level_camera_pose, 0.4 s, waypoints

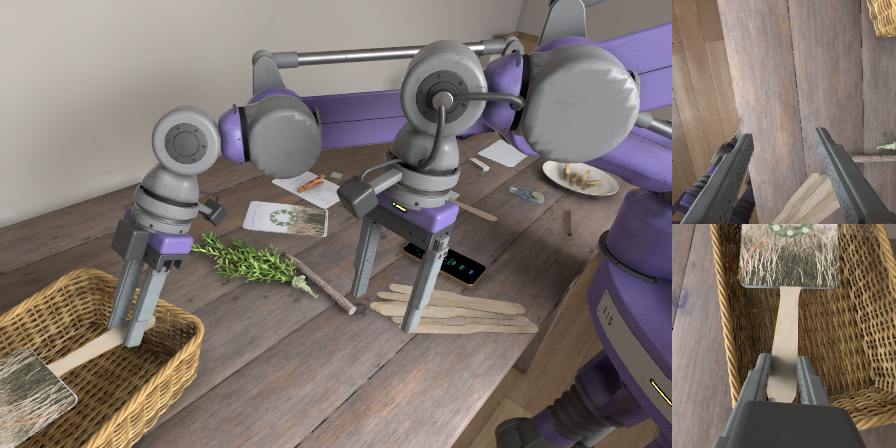R -205 442 394, -29 90 -34, -75 1 66, 26. L 91 357 380, -5 100 -6, -72 0 69, 61. Camera 576, 6 56 82, 99 -10 0
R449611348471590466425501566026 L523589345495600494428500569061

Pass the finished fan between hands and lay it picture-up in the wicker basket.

R449628349472591470428500569001
